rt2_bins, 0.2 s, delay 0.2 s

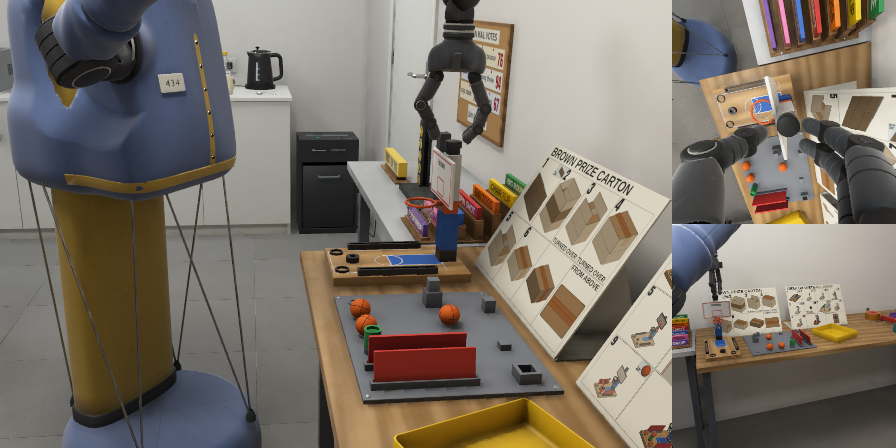R 785 70 287, 0 -1 -100, 92 39 0, 42, tips 0 -33 177, 15 32 178, -15 31 178. Base. Camera 1294 -1224 534, -49 82 -31, 86 52 2

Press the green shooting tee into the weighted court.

0 131 103 121 128 128 173 185 128 128 128 128 128 128 128 128 128 128 128 128
